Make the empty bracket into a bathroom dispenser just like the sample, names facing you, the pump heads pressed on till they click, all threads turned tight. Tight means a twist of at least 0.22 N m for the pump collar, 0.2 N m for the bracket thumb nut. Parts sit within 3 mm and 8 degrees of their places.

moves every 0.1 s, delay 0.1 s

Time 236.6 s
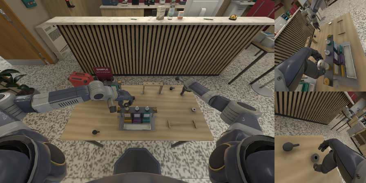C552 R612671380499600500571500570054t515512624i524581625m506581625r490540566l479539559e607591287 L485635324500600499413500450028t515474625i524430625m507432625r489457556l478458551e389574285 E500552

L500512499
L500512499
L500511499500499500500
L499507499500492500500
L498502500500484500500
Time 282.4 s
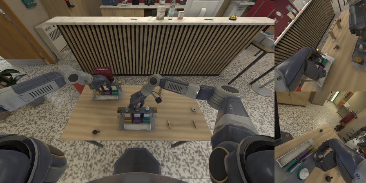C552 R504643324501600499406501466028t514524624i524567625m507568625r490543556l478542551e595582303 L449621348500600500442500418041t515481624i524425626m506425626r490460566l479461559e380559270 E500552

R501499499501517501500t504523493i498488496m499489495e511496494
R502499500501533501500t504524493i498487496
R502499499501539501500m500489496
R502499499501537501500e512493492
R501499499501535500500e507501494
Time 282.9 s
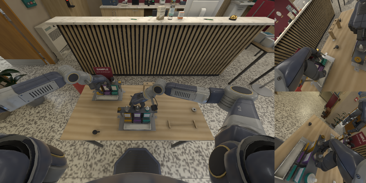C552 R504643324500600500402500519028t516524624i524567625m506567625r490543556l478542551e603579298 L449621348500600500442500418041t515481624i524425626m506425626r490460566l479461559e380559270 E500552

R501499499500535500500
R501499498500538500500
R500499499500541500500
R500499500500544500500
R500499500500550500500
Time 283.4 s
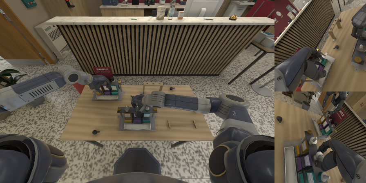C552 R504643324500600499441501581028t516524624i524567625m506567625r490543556l478542551e598593295 L449621348500600500442500418041t515481624i524425626m506425626r490460566l479461559e380559270 E500552

R500499500501556500500e450536509
R500499499501558499500
R500499499500551499500e444521509
R501499498500529499500
Rt501524493
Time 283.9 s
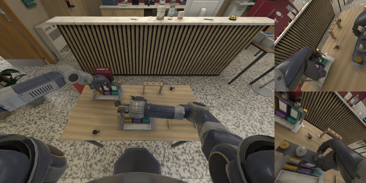C552 R504643324499600500525500597028t516524624i524567625m506567625r490543556l478542551e575608298 L449621348500600500442500418041t515481624i524425626m506425626r490460566l479461559e381559270 E500552

hold
hold
R501499499500499499500t501516496i499491498m500493498
R500499499500494500500t500504499i500498499m500498499
R500499499500474500500t500499500i500501500m500501500
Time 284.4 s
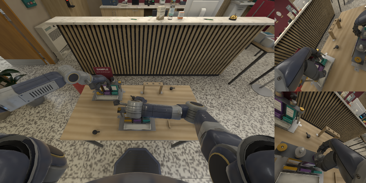C552 R504643324500600500522500597029t515524624i524567625m506568625r490543556l478542551e575607298 L449621348500600500442500418041t515481624i524425626m506425626r490460566l479461559e381559270 E500552

R501499499500453500500t500498500i500502500m500502500e550479494
R502499499500443500500t500497500i500503500m500503500
R502500498500442500500e553462492
R501500498500448501500
R501500498499455501500m500502500
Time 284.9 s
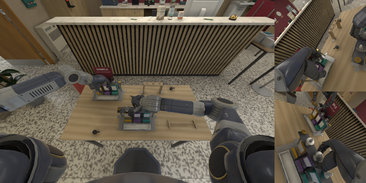C552 R503643324501600500432501573036t516520624i524571625m506571625r490543556l478542551e599591295 L449621348500600500442500418041t515481624i524425626m506425626r490460566l479461559e380559270 E500552

R501499498499459501500m500501500
R501499499500463501500t500501500
R501499501500466501500
R500499501500467501500
R499498500500465501500
